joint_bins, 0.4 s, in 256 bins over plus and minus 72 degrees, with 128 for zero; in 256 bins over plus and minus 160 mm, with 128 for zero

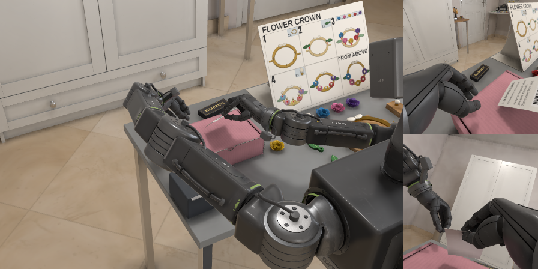R joints 51 31 -66 106 -18 -42 95, 609 11 168, 61 53 -59, 69 0 72, 0, tips 12 34 104, 20 41 105, 5 45 104, -9 36 47, -18 35 42. L joints 95 18 -130 38 -1 47 153, 696 93 135, -24 -58 -78, -92 39 0, 8, tips 12 -29 104, 18 -50 105, 4 -50 105, -10 -50 102, -23 -53 92. Torso joints 598. Base. Camera -352 608 1007, 68 -37 -63, -47 -88 1

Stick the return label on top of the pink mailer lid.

128 128 128 128 128 129 128 0 127 126 129 128 129 128 128 129 129 128 128 128 128 128 128 128 128 128 128 128 128 128 26 128 128 128 128 128 128 128 128 128 128 128 128 128 128 128 128 128 128 128
